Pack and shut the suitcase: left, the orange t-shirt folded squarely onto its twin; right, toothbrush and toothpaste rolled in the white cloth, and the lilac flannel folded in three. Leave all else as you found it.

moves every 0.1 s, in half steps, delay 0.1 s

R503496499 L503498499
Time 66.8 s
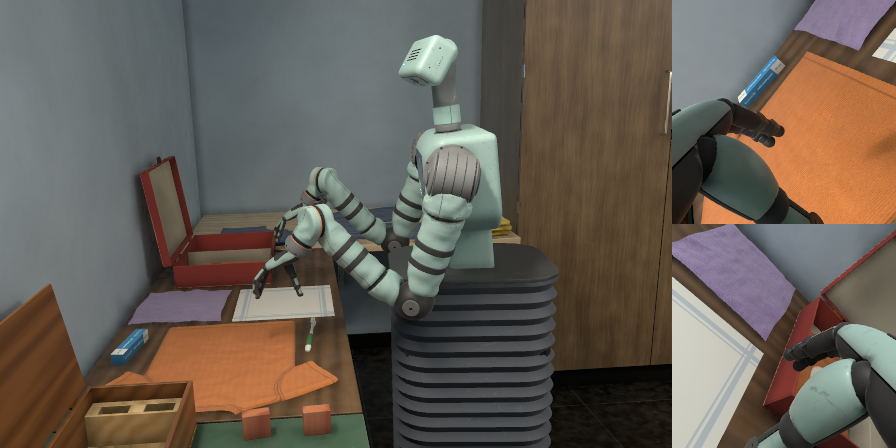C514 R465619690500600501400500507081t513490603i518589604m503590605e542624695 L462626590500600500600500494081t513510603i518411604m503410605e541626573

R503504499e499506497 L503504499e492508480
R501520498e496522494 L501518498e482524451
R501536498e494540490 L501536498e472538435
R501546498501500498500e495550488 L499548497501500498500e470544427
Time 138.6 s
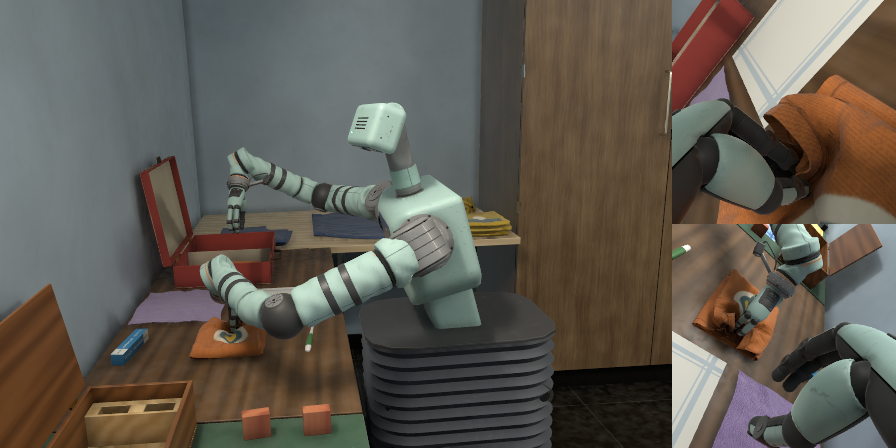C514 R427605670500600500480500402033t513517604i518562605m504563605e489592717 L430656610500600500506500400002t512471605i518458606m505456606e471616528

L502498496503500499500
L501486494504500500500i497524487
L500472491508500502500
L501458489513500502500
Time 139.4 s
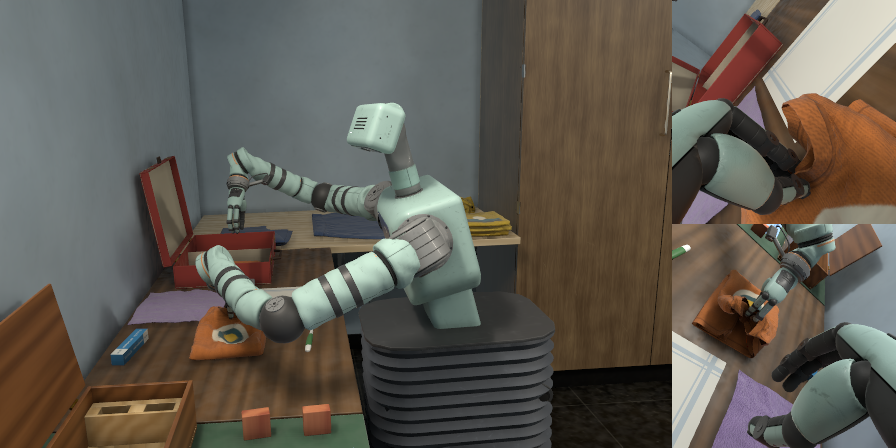C514 R427604670500600500480500402033t513517604i518562605m504563605e490592717 L429642606499599516506516401001t512471604i518457606m503456606e472614519

L503460477515500501500
L505468480511502501500
L505480487506502501500
L503492495503500499500
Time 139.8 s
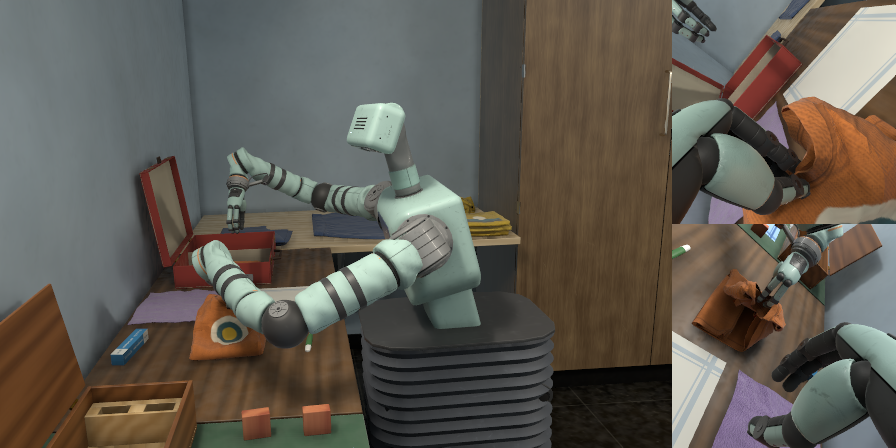C514 R427605670500600500480500402033t513517604i518562605m504563605e490592717 L430635603498597523505524403001t512471604i518457606m501456606e474614515

hold
hold
hold
hold
L501502503498500499500
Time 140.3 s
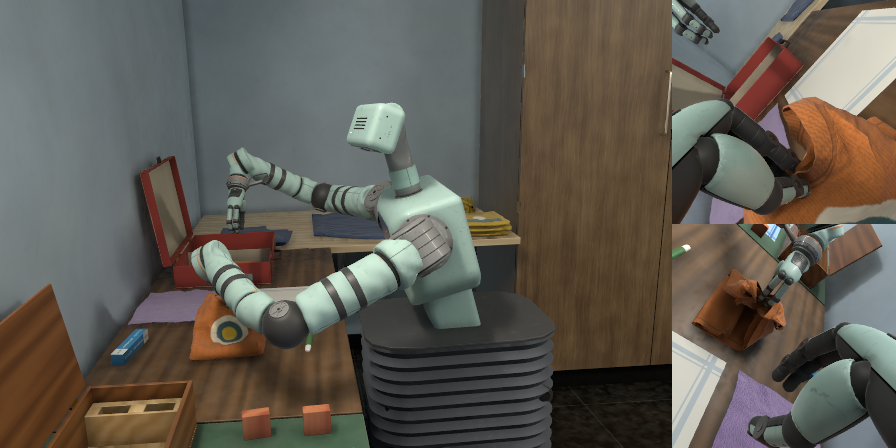C514 R427605670500600500480500402033t513517604i518562605m504563605e490592717 L429635603499597524506524403001t512471604i518457606m501456606e474614514

L496508507496500500500
L495514511493500501500
L495520513493500501500
L495524515491500500500
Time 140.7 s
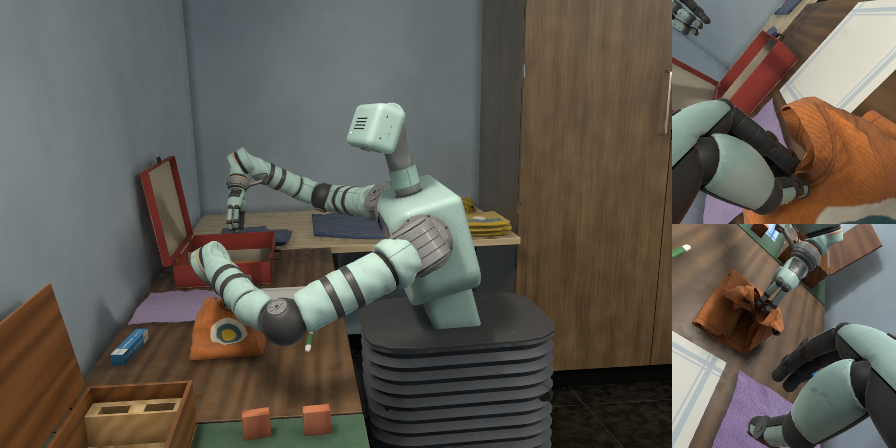C514 R427605670500600500480500402033t513517604i518562605m504563605e490592717 L428639605499598519506519402001t512471604i518457606m501457606e473614518

L496526516489500499500
L499530515488500501500
L502532514488500501500
L504530513487500500500
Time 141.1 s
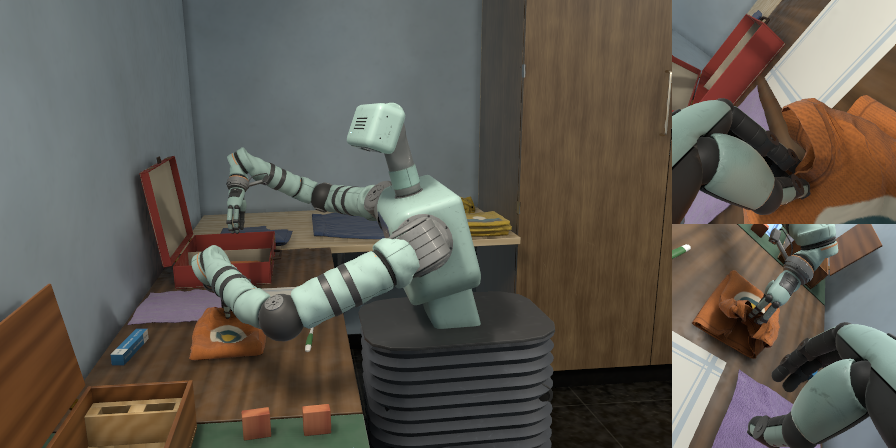C514 R427605670500600500480500402033t513517604i518562605m504563605e489592717 L427646608499599511506511401001t512471604i518457606m502457606e471614524

L509530513487500500500
L511526510488500501500
L511524505489500499500
L509518500
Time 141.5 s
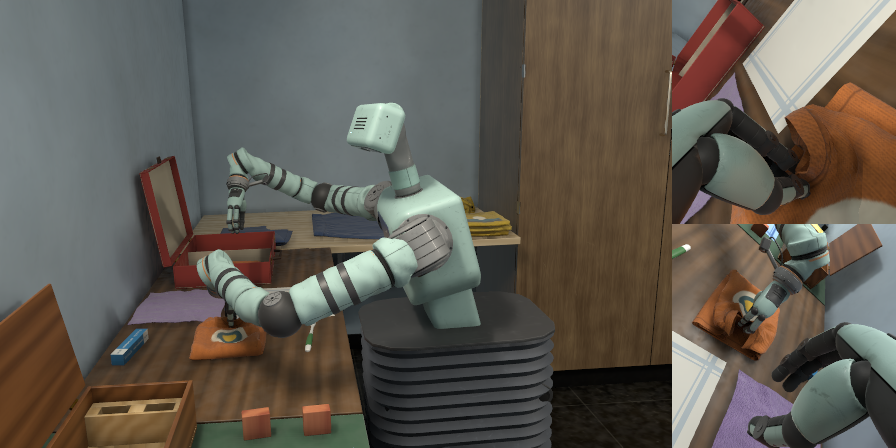C514 R427605670500600500480500402033t513517604i518562605m504563605e489592717 L429653611500600501505501400001t512471604i518458606m502457606e470614528

L507512499
L505506498
hold
hold
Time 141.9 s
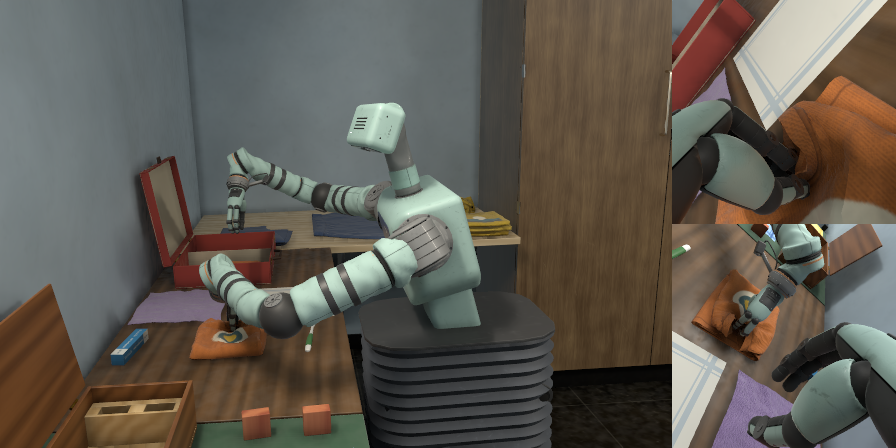C514 R427605670500600500480500402033t513517604i518562605m504563605e489592717 L429655611500600500505500400001t512471604i518458606m502457606e471616528

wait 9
L503496499t505466483
L502496501500498500500t504471487i498519490m503510495
L501496503t502489495i500501498m501496498
L503496504t501510500i500481501m501481500
L503496504499500502500t500517500i500479500m498477500
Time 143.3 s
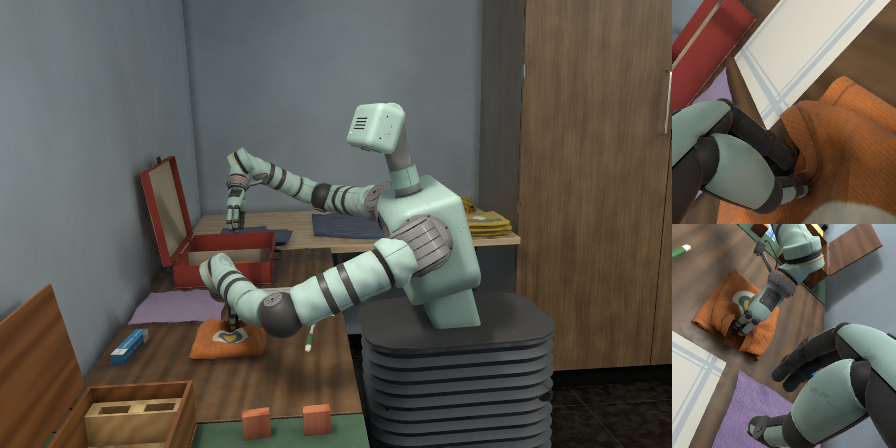C514 R427605670500600500480500402033t513517604i518562605m504563605e489592717 L429655611500600500506500400003t512470604i518455606m505453606e471615529

L502496505t500521501i499480499m499481499
L503498504500500500500t500518500i500487499m500491499
L501498503t501513499i500494499m500498499
L501498503i500499500
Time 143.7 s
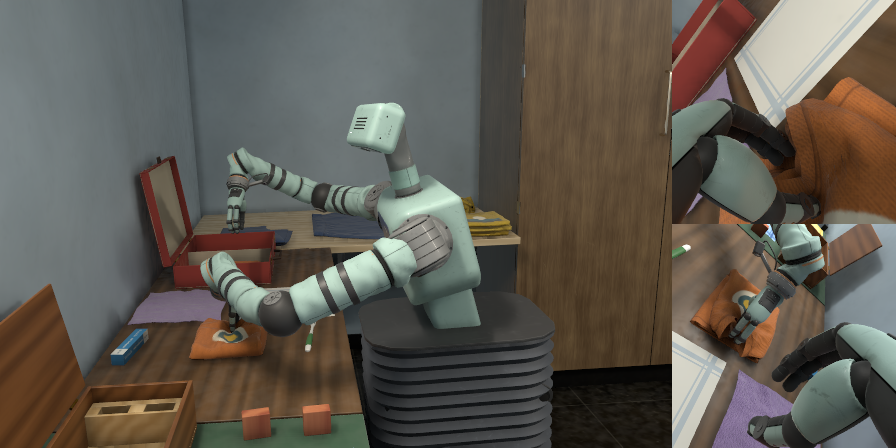C514 R427605670500600500480500402033t513517604i518562605m504563605e489592717 L429655613500600500506500400041t512488605i517435605m503433605e470615530

L503496504
L503496504t500493500i500503500m500501500
L503496504t501479498i500510499m500505499
L503496504t502467494i500517497m500509498
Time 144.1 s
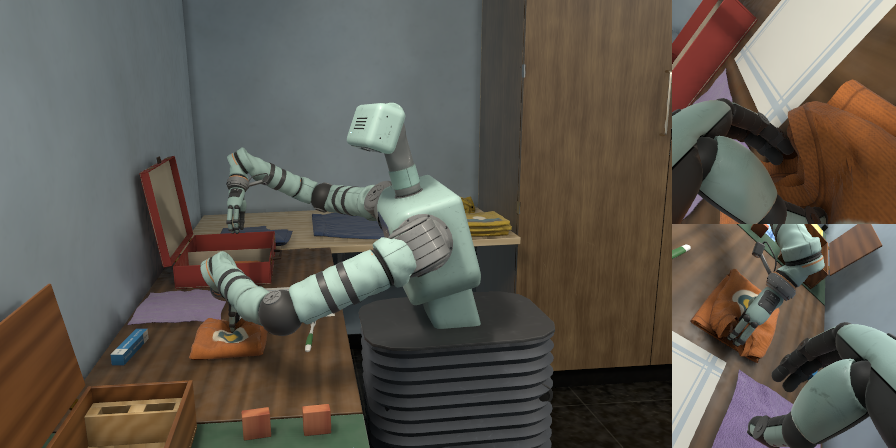C514 R427605670500600500480500402033t513517604i518562605m504563605e489592717 L429655614500600500506500400048t513494604i518434605m503433605e470615531

L503498504t502468492i499518496m500510498
L502496505t501482496i500511498m500508499
L502492505t500498501i500502500
L502488505t499505503i500499501m500503501
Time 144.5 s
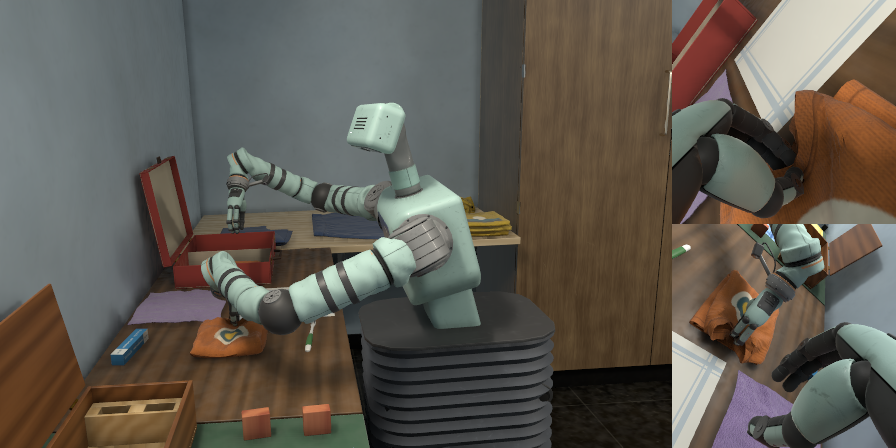C514 R427605670500600500480500402033t513517604i518562605m504563605e489592717 L429655615500600500506500400003t514463599i517450603m503444603e470614532

L501480503t499506503
L502472501t499506502i500499501
L503464495t499505502m500501501
L503456486t499513502i501491501m500494501
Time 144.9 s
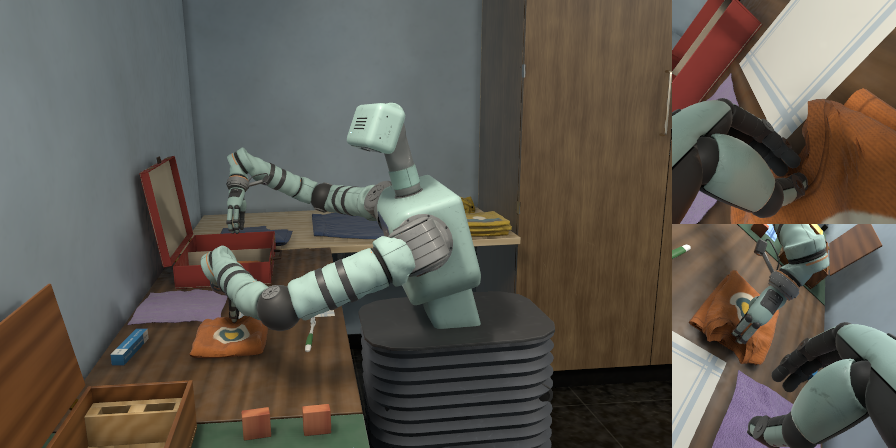C514 R427605670500600500480500402033t513517604i518562605m504563605e489592717 L429651616500600500506500400008t513468602i517449604m503446604e469613533

L505454473t500517502i500486501m500488501
L506458461t500515501i500486501
L506468447m500492500
L506478436i500497500m500497500
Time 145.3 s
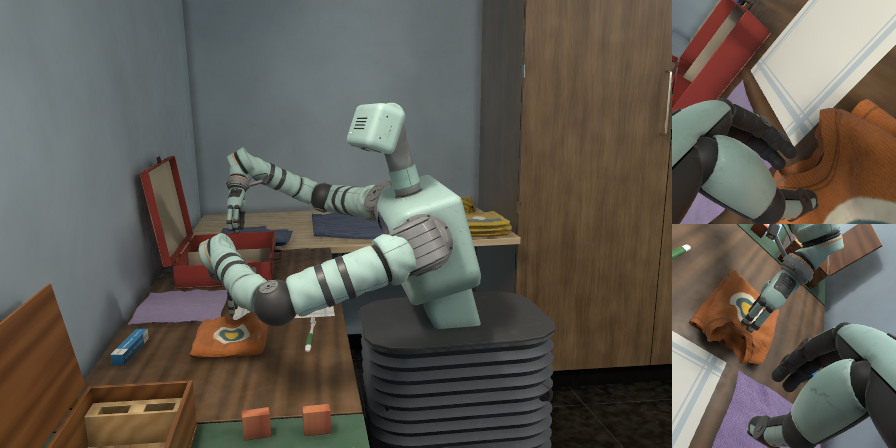C514 R427605670500600500480500402033t513517604i518562605m504563605e489592717 L430642611499600500506500400034t513483604i518437605m503437605e468608527

L507486432t500502500
L506494434
L505498446
L505500462
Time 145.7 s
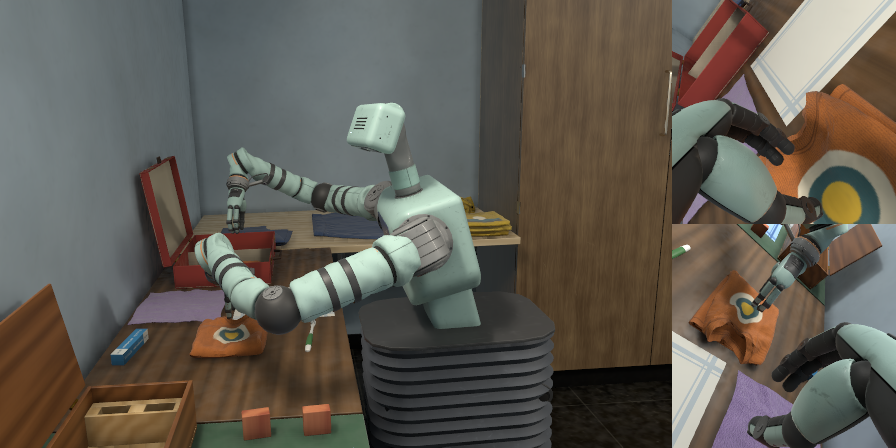C514 R427605670500600500480500402033t513517604i518562605m504563605e490592717 L430640595499600500506500400041t513487604i518434605m503434605e472608512

L503500481
hold
L503498499
hold
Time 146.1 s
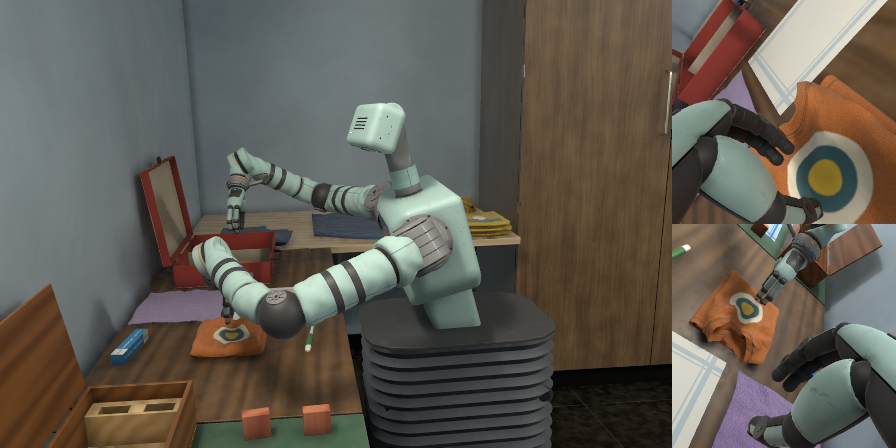C514 R427605670500600500480500402033t513517604i518562605m504563605e490592717 L431640592500600500506500400041t513488604i518434605m503434605e473608511

R504496497502502501500t499496500i500503500m499503500 Lt500503500i500497500m500497500
R506496496500506500500t499492500i500508500m499508500 L499498502t500504500i500496500m500496500
R510498494500510500500 L496498507i500496500
R514500494500514500500 L495496511498500499500
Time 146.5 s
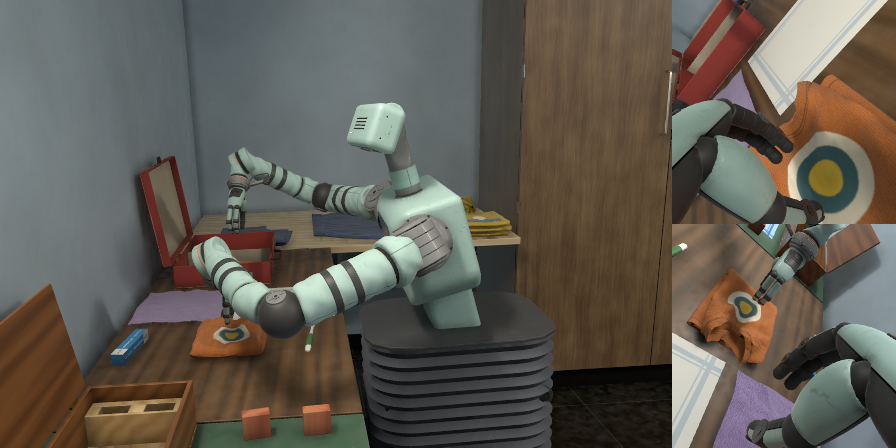C514 R427605669500600500476500403045t512511604i518568605m503569605e491592718 L430640593500600500506500400047t513491604i518431605m503431605e472608512

R515500492499516502500 L491496513497500501500
R517502488499520502500 L492496516497500501500
R521504486497522501500 L489496517
R522508479497524501500e521514511 L488496519497500501500
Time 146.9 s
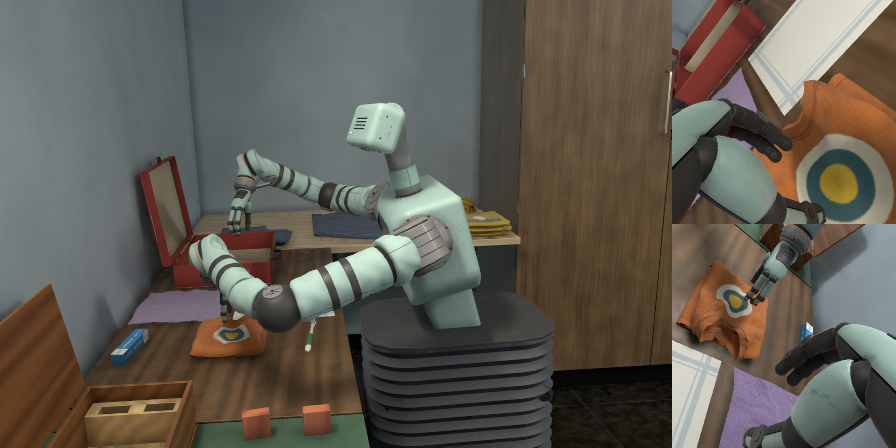C514 R430606668499600499464499407049t512509604i518570605m503571605e495592720 L428640596500600498506498400049t513491604i518430605m503430605e471607515

R521512477499528502500 L487496522496500500500
R522516473499530502500 L487498522
R522520471497532501500 L487498522497500501500
R522522464496534503500 L486496524496500500500
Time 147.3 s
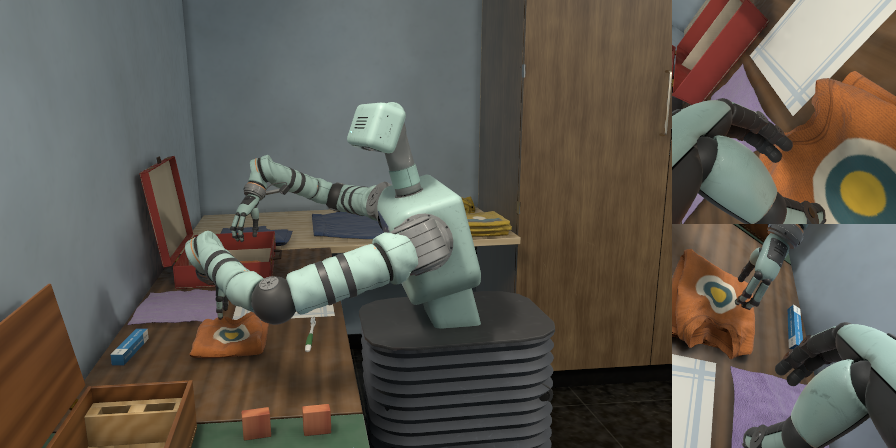C514 R435610661497600498441497419049t512509604i518570605m503571605e502594724 L424640601501600495506495400049t513491604i518430605m503430605e468605524

R522526460498536504500 L486496524496500500500
R522530457496536503500 L486498524497500501500
R521532454496536503500e488516492 L486498524496500503500
R520534452499536502500e477522488 L486498524495500502500
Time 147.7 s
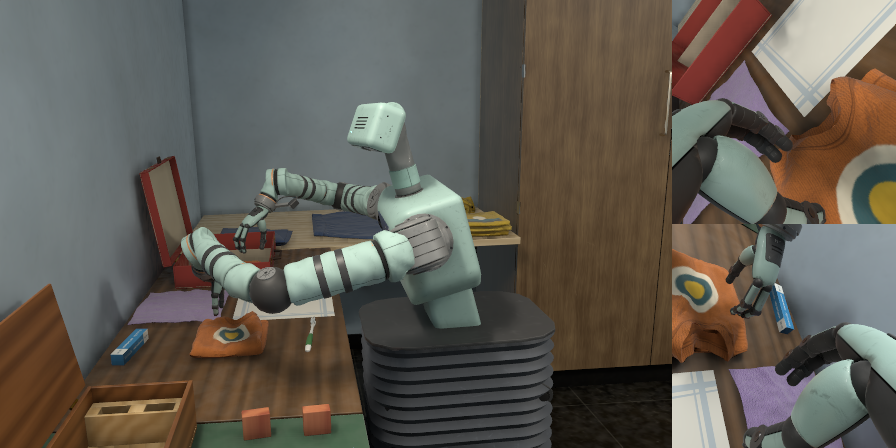C514 R439616653494600497424494436049t512509604i518570605m503571605e503593725 L421640607501600492506492400049t513491604i518430605m503430605e466603531

R519536449499536502500e465524480 L487496522496500500500
R519538449497536501500e458530472 L487496521497500501500
R517538448496536503500e453538465 L489496521497500501500
R514536449498534504500e448542456 L490500520496500500500
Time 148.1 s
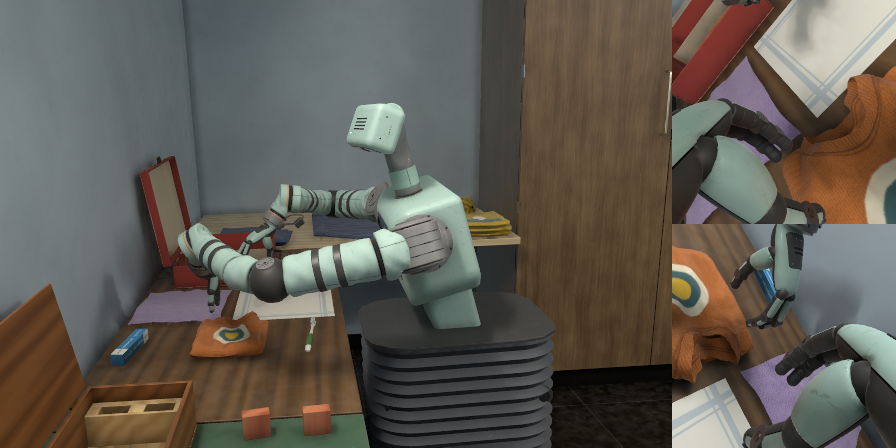C514 R443626641491600498408491463049t512509604i518570605m503571605e494601719 L417640612501599488506488401049t513491604i518430605m503430605e465600542

R514536449498530504500e448544447 L491502518
R514538445497526505500e451552442 L493508514497500501500
R512540441499522506500 L495514513497500501500
R509540442499518506500 L495516513497500501500
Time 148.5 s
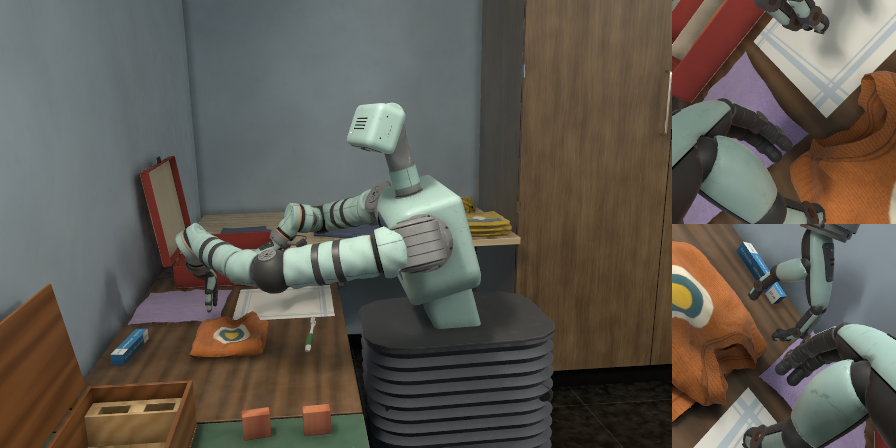C514 R445635629487599499402487482049t512509604i518570605m503571605e483611706 L415643616502599486505485401049t513491604i518430605m503430605e466599550

R506540447499516506500 L495514511497498501500
R505538460499512506500 L498512508497500501500
R504536470500510504500 L501512507497500501500
R504530479500508500500 L500510504
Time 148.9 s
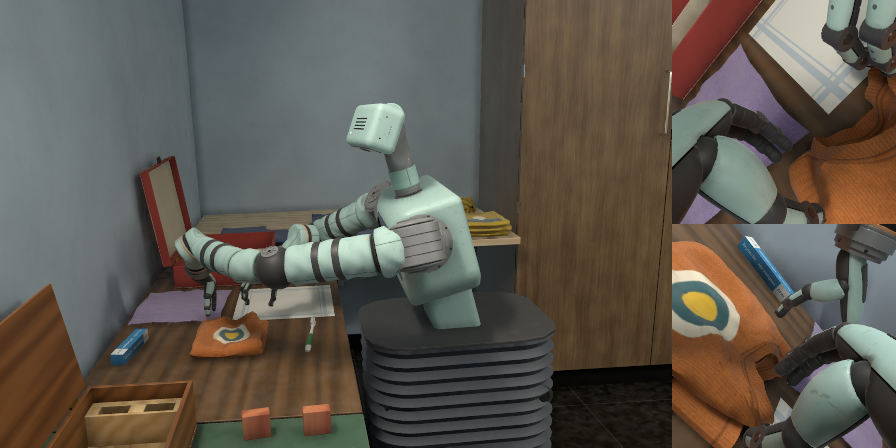C514 R445645620482598499402482492049t512509604i518570605m503571605e479622695 L413647619502599483506483402049t513491604i518430605m503430605e467599556

R501524485500504500500 L501506503499500502500
R500512491500502500500
hold
hold
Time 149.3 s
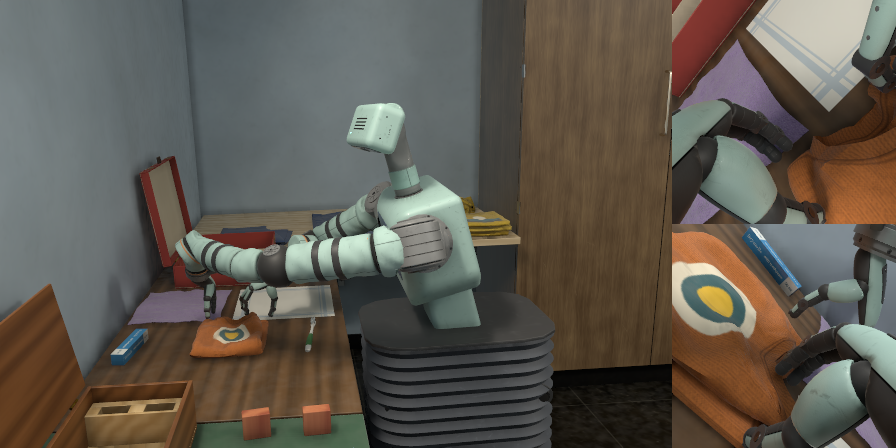C514 R445648618483599500402483495049t512509604i518570605m503571605e479624693 L413648619501599483506483402049t513491604i518430605m503430605e467599557

hold
hold
R503498499
L505496498
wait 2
L504498497
R505502498 L503504499
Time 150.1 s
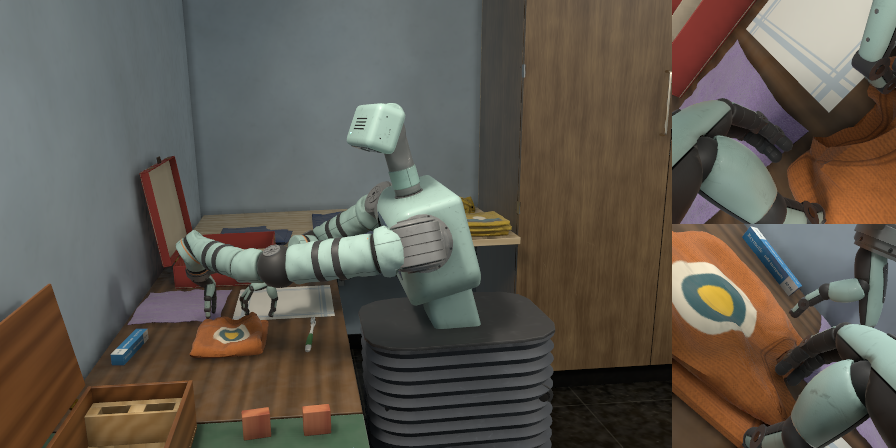C514 R445648618483599500402483495049t512509604i518570605m503571605e479624693 L413648619501599483506483402049t513491604i518430605m503430605e467599557

R507510499 L503510499
R505516498 L504516500
R505520498 L504522500
R505524498 L503524499
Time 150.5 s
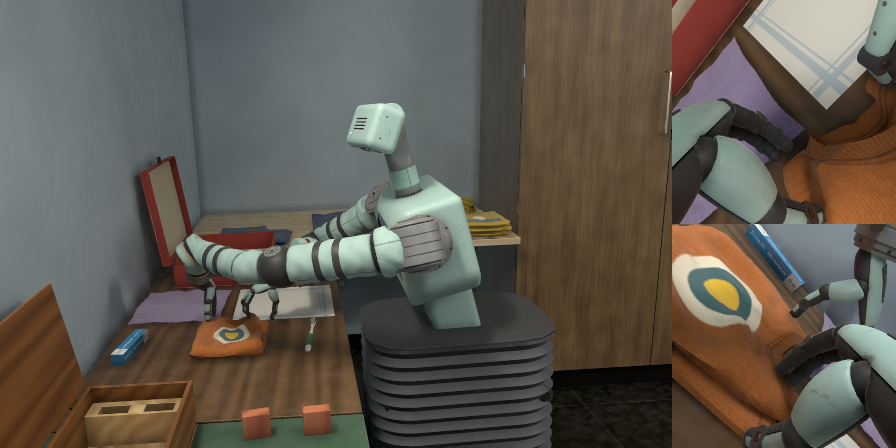C514 R446652618483599500402483494049t512509604i518570605m503571605e481626693 L413652620501599483506483402049t513491604i518430605m503430605e468600559

R503524499 L504522497
R501518498 L504518496
R502514496 L504516496
Rt501499500 L504514496
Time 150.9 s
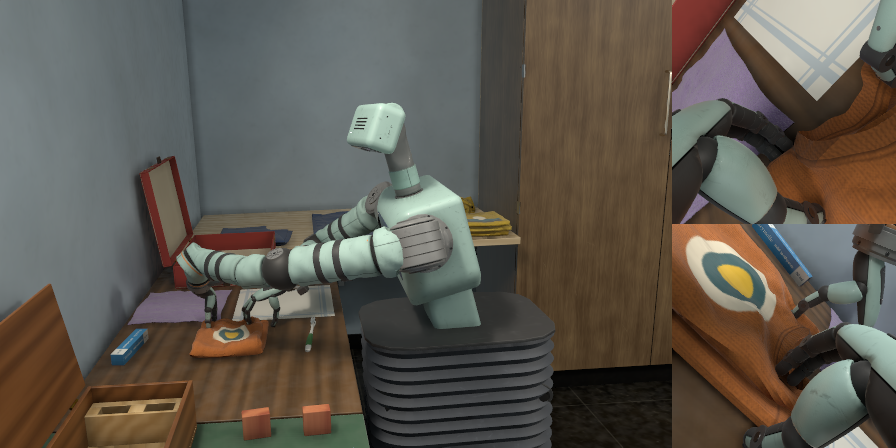C514 R446656618483598499402483495049t512509604i518570605m503571605e482627694 L413656620501599483506483402049t513491604i518430605m503430605e469602561

R500508500500500500500 L502510496
R500504500t503497501m501499501 L502506496
L502506496496502500500i502499501m500498501
Rt503496501 L502504496i502498501
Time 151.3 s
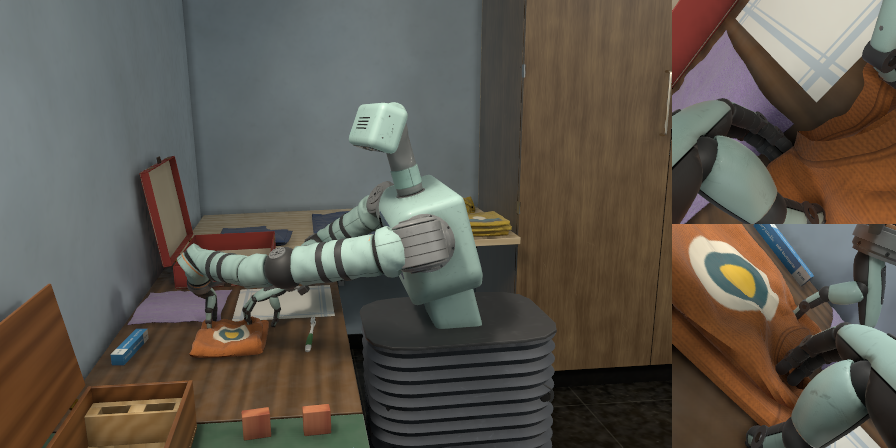C514 R446656618483599499402483494048t511510604i518571605m503571605e482628694 L413656620501599484506484401048t513492604i517431605m503431605e469602562

hold
R501504498 L504504496m500497500
Rt503495501
Li501497500
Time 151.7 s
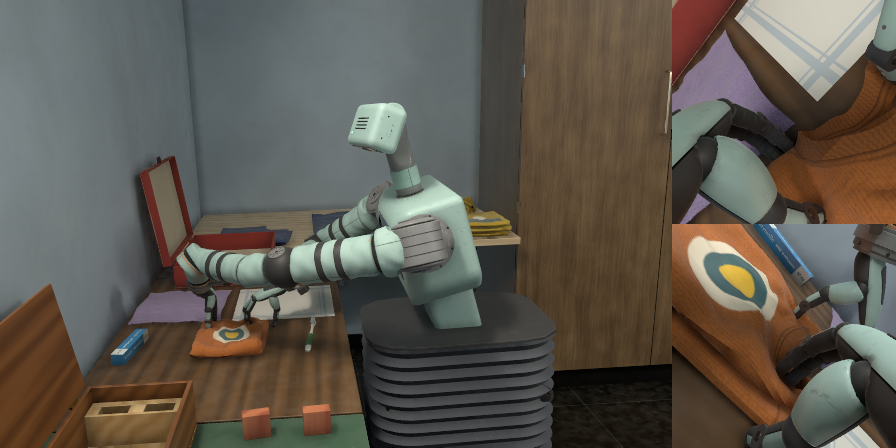C514 R446656618483599499402483494048t512510605i518570605m504570606e482628694 L412656620501599484506484402048t513492604i518431605m503430605e469601562

Rt504495500i500500501
R503504499
R501504498499500502500t502498499i500496500m500496499 Lt500496500i500502500m500502500
Rt501503500i500497500m500495500 L504504496t500494500i500505500m500505500
R499502497499500502500t501504500i500497500m500495500 L504502493496500500500
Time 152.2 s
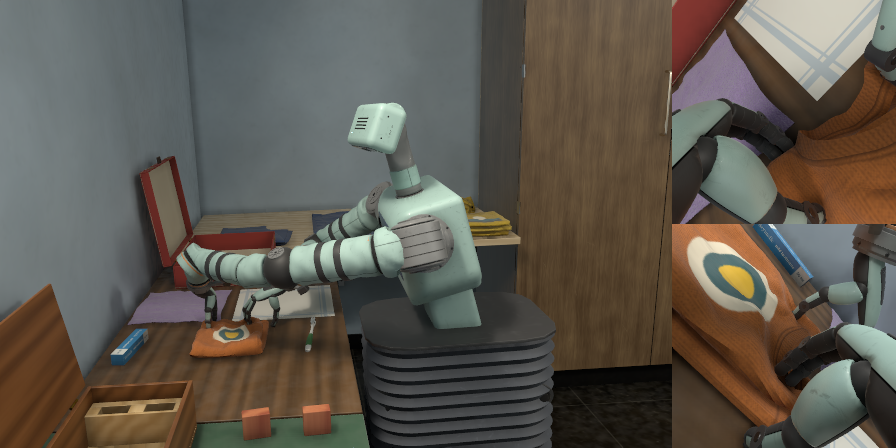C514 R446656618483599499402483494046t512509604i518568606m504568605e482628694 L412656620501599483506483402046t513490604i518431605m503430605e469602562

R498502499500500504500t501505500i500495500m500495500 L504502491t500495500i500505500m500505500
R496500498t501505500m500495500 L505502489496500500500t500496500i500505500m500505500
R496500498500500504500i500494500m500494500 L505502489494500499500t500496500i500505500m500505500
R496500498499500506500t500505500i500494500m500495500 L503502490494500499500t500496500i500505500m500505500
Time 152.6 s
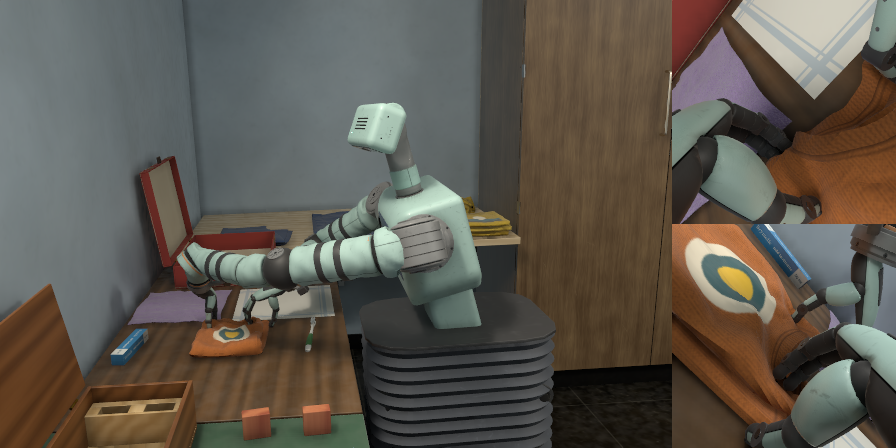C514 R445655618481598499402481494039t513512604i518565606m504564606e483628694 L413656619501598481506481402038t513485604i518434605m504436605e469602561

R498500499499500506500i500494500m500494500 L504504491494500499500t500496500m500504500
R498502499501500507500t500504500i500493499m500494499 L504504491493500501500t500496500i500504500m500505500
R497502496501500507500t500504500i500493499m500494499 L503502490493500501500t500496500i500504500m500504500
R497502496499500506500t500505500i500493500m500494500 L504502488493500501500t500496500m500505500
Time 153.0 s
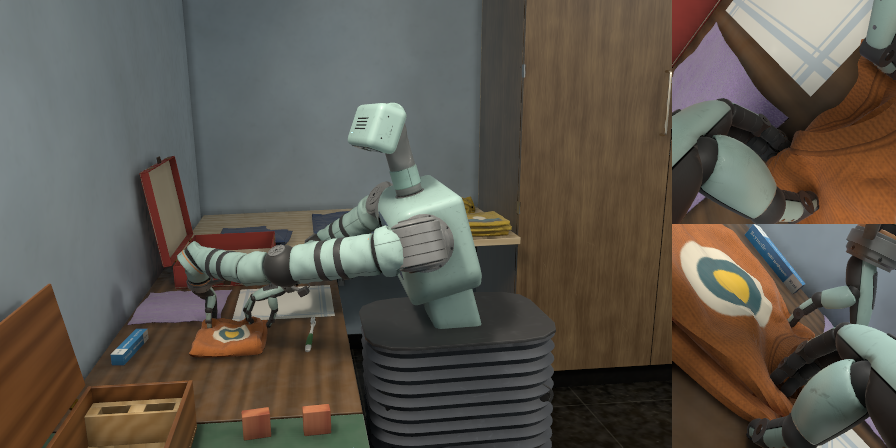C514 R444655618476597498403476494029t512515604i518557605m504556605e483628694 L413656618501597477506477403028t513481605i518439605m504442605e469600563

R496502498499500506500 L503502490492500498500t500496500i500504500m500505500
R496502498500500509500t500505500i500495500m500496500 L503504490492500498500t500495500m500505500
R496502498500502509500t500505500i500493500m500495500 L504504491493500501500t500495500i500503501m500505500
R496502498500502509500i500493499m500495500 L504502488491500500500t500495500i500503501m500505500
